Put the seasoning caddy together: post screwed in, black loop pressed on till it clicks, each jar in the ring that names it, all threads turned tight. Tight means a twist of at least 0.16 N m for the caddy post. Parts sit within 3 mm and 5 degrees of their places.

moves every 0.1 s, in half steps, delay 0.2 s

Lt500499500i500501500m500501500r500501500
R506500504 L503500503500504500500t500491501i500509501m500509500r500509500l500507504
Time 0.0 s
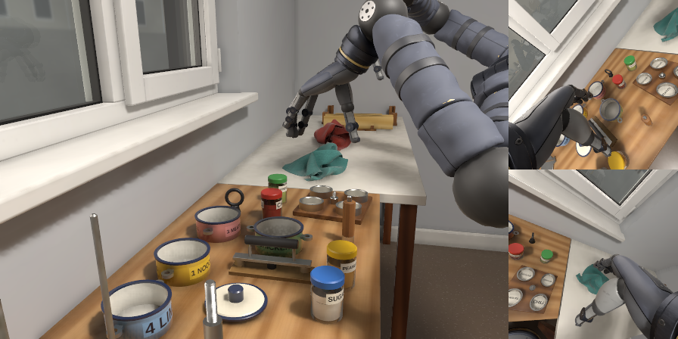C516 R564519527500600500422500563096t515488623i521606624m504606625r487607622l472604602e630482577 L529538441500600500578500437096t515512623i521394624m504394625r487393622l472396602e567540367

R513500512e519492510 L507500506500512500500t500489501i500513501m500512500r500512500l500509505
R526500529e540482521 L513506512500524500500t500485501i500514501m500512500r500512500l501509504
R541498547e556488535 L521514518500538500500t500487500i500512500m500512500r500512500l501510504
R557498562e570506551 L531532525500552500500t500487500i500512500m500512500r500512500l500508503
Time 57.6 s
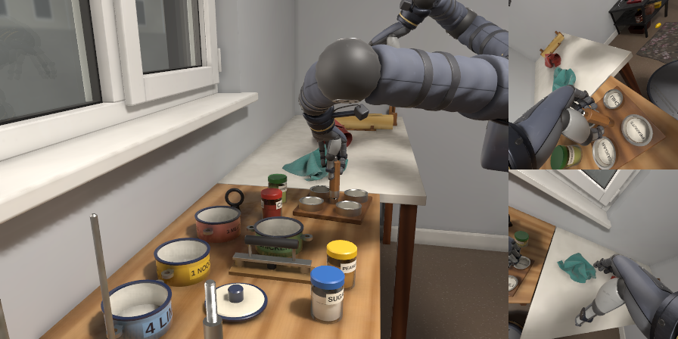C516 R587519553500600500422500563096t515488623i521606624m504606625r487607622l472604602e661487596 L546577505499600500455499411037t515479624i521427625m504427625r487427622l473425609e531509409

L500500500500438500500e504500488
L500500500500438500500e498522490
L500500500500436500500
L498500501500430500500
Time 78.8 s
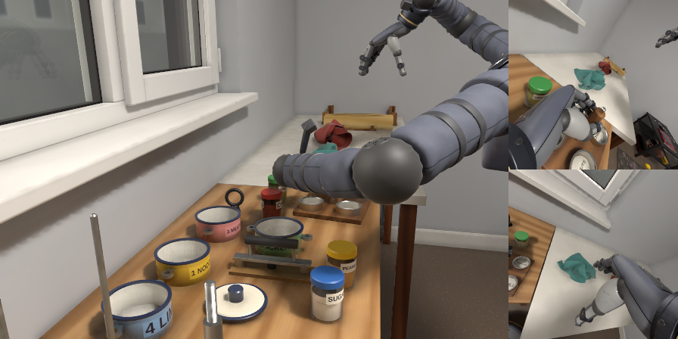C516 R587519553500600500422500563096t515488623i521606624m504606625r487607622l472604602e661486596 L545575505587534536538501408019t516470624i521436625m504435625r487439622l472439609e542542392

L498506511498556501500
L499506509498554501500
L501506508497554499500
L502506510496554500500
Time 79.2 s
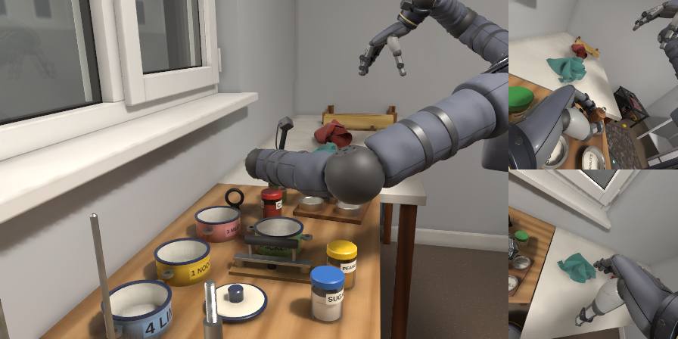C516 R587519553500600500422500563096t515488623i521606624m504606625r487607622l472604602e661486596 L545575505594535498498501400019t517471624i519437625m504436624r487440621l472440609e535549410

L502504510496554501500
L503504508498554501500t501459480i501521492m500509498r500503499
L503504508497556499500e501486611
L502500506496544500500t499477493i500511497m500504499r500501500e500478587
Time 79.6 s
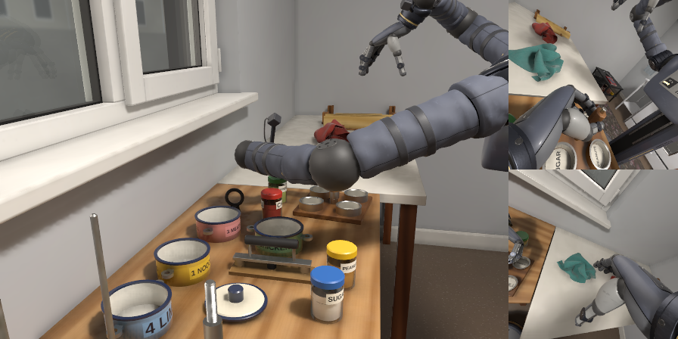C516 R587519553500600500422500563096t515488623i521606624m504606625r487607622l472604602e661486596 L546576506586535462460501408019t518471625i519438625m504437624r487441621l472440609e532551432

L500496504498522501500t499500500i498500500m500500499r501500500
L499494503t499502500i498498500m500499499r500499500l500498500
Lt500502500i499496500m500497500r500497500l500497500
Lt500503499i499496500m500496500r500496500l500495500
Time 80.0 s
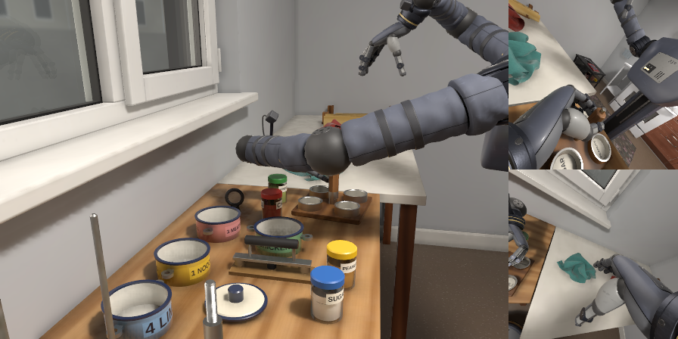C516 R587519553500600500422500563096t515488623i521606624m504606625r487607622l472604602e661486596 L546576506574535443439500421021t518473625i520438625m504436624r487440621l472440609e532549448

Lt499508499i500492500m500492500r500490500l500489500
Lt498513499i501488500m500487501r500486501l500484500
Lt498509500i502490500m500491501r500488501l500486500
Lt498503500
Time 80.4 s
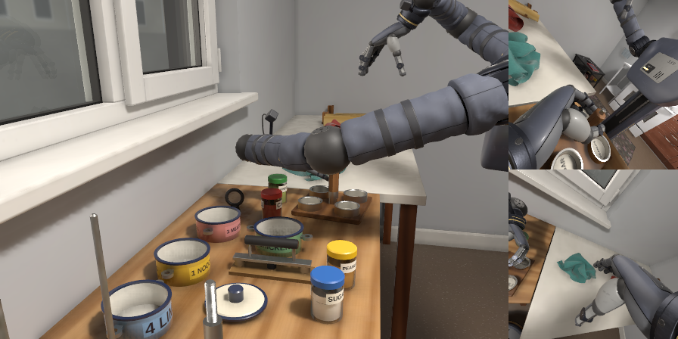C516 R587519553500600500422500563096t515488623i521606624m504606625r487607622l472604602e661486596 L546575506574534442438500421033t518479624i519431625m504430624r487432621l472432609e532548448

Lr500497500
L496498501501498502500
L492496503501496504500
L481492505505492509500
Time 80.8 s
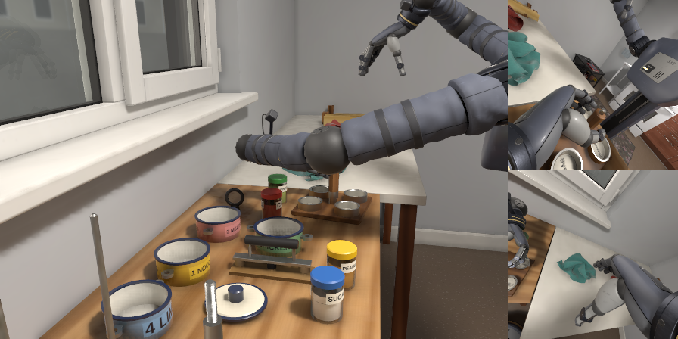C516 R587519553500600500422500563096t515488623i521606624m504606625r487607622l472604602e661486596 L545575506574535442438500421046t516484624i521423625m504423625r487423622l472420609e532548449

L469488509512488515500
L455484512515482522500
L445482514516476526500
L438482512517474530500
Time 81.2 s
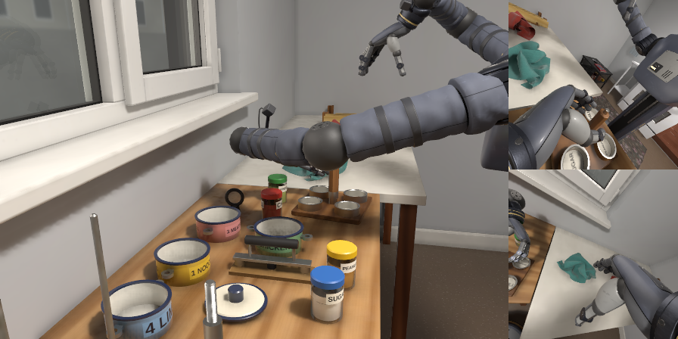C516 R587519553500600500422500563096t515488623i521606624m504606625r487607622l472604602e661486596 L540573508574544450444500417046t515484624i521423625m504423625r487422622l472420609e531546447

L435484509516474532500
L434488507515472535500e489468464
L436494505513472536500e491470459
L436498500511474534500
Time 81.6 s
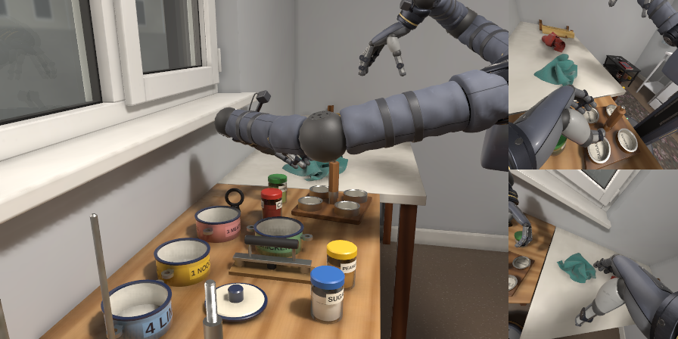C516 R587519553500600500422500563096t515488623i521606624m504606625r487607622l472604602e661486596 L526571511569566472462500407046t515484624i521423625m504423625r487422622l472420609e528540442

L437502498509474535500
L436506494507472536500
L436510489507472536500
L438512487505474537500
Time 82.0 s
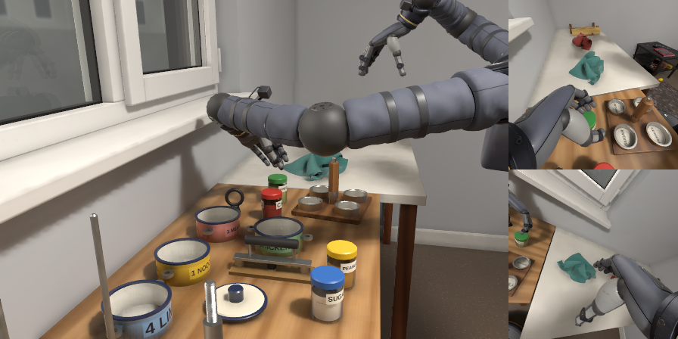C516 R587519553500600500422500563096t515488623i521606624m504606625r487607622l472604602e661486596 L511571512553584490483499402046t515484624i521423625m504423625r487422622l472420609e527535433

L439514484501474538500
L442514481499472537500
L444514480499472537500
L450514480497476533500
